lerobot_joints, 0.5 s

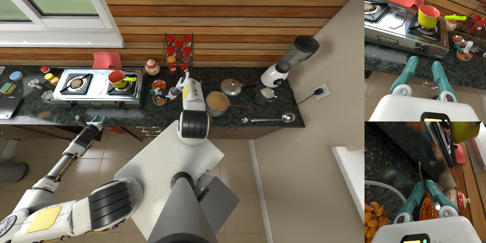R joints 48 102 29 68 -79 -39 104, 580 -276 63, 87 33 -36, 41 -7 91, 2. L joints 67 92 62 111 24 -3 -125, 533 110 234, 63 -63 -45, -70 -71 0, 29. Torso joints 886. Camera -16 -40 912, 26 -25 -93, -70 -71 0
{"right_j1.pos": 48.3, "right_j2.pos": 101.8, "right_j3.pos": 29.4, "right_j4.pos": 68.4, "right_j5.pos": -78.5, "right_j6.pos": -39.2, "right_j7.pos": 103.6, "right_grip.pos": 2, "left_j1.pos": 67.0, "left_j2.pos": 91.6, "left_j3.pos": 62.2, "left_j4.pos": 111.0, "left_j5.pos": 23.9, "left_j6.pos": -2.7, "left_j7.pos": -125.3, "left_grip.pos": 40, "t1.pos": 886.2}

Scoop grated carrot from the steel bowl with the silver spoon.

{"right_j1.pos": 49.8, "right_j2.pos": 101.2, "right_j3.pos": 31.2, "right_j4.pos": 71.2, "right_j5.pos": -76.1, "right_j6.pos": -38.0, "right_j7.pos": 96.7, "right_grip.pos": 0, "left_j1.pos": 67.0, "left_j2.pos": 91.5, "left_j3.pos": 62.2, "left_j4.pos": 111.1, "left_j5.pos": 23.9, "left_j6.pos": -2.7, "left_j7.pos": -125.3, "left_grip.pos": 40, "t1.pos": 885.9}
